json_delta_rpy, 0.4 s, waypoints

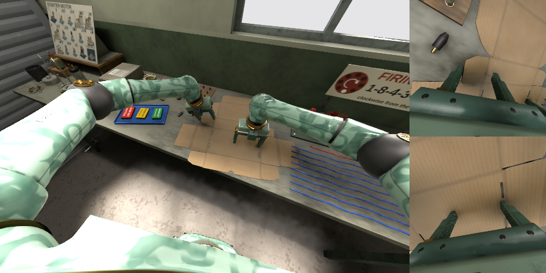R 545 -91 15, 4 0 -100, -1 -100 0, 96. L 640 114 39, 26 -30 -92, 0 -95 31, 64. Base. Camera 152 16 510, 61 13 -78, 22 -98 0

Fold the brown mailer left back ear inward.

{"right": {"position": {"x": 0.3, "y": 0.2, "z": -10.4}, "rotation": {"roll": -0.4, "pitch": -0.1, "yaw": 0.0}}, "left": {"position": {"x": 1.1, "y": -10.4, "z": 19.6}, "rotation": {"roll": 0.0, "pitch": 0.2, "yaw": 0.0}, "grip": 0.39}, "base": {"forward": 0.4, "left": -0.1, "turn_left": 0.0}}
